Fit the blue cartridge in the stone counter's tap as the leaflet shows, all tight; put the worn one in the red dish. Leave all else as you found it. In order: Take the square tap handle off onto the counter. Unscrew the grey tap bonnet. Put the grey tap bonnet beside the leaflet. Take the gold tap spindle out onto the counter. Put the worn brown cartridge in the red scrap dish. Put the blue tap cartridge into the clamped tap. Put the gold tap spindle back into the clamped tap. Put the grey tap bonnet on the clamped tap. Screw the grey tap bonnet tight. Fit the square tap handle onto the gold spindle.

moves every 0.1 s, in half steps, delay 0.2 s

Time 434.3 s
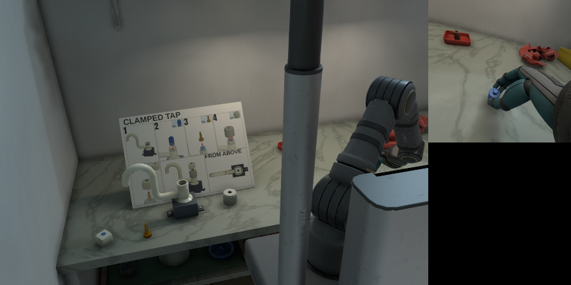C527 R616676521456589514531500595021t513521605i520555606m506553605e592579451

R500462500t500507499i500496500m500500499
Rt501507499i499496499m500499500
R500484502i499494498m500498499
Rt502508498
Rm499497499
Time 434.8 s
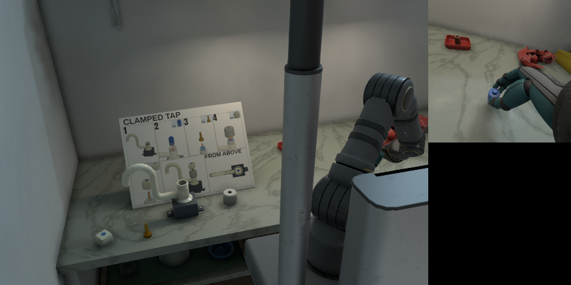C527 R616670521457589514531500595019t512523604i520554606m506554605e589577449

hold
hold
R484474498500494502500t502509498
R466448495500486502500
R435424489500478500500
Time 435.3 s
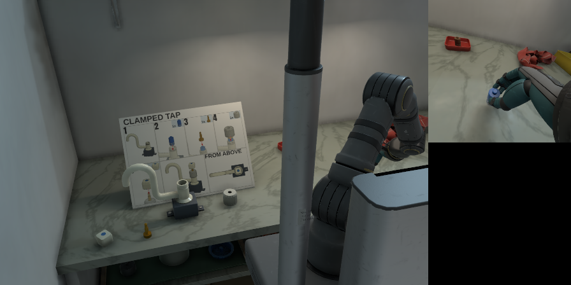C527 R616669521456589514531500595018t513523604i520554606m505553604e589576449

R407416483500474500500i499493498
R384420478500470500500t502511497
R370428476500468500500i498492498
R362440475500468500500
R356450476500468502500
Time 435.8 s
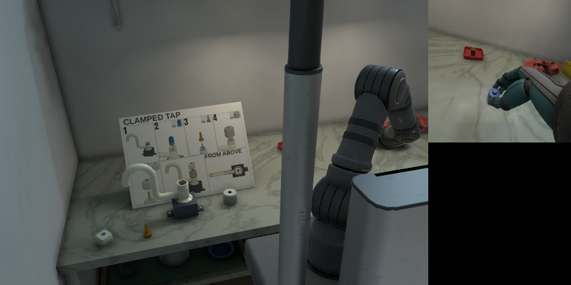C527 R602656518455589508517500599017t513523604i521554606m505553604e578568441

R354458473498468502500
R352464473498468502500
R352468473498468500500
R350474473500468500500
R350478473500468502500
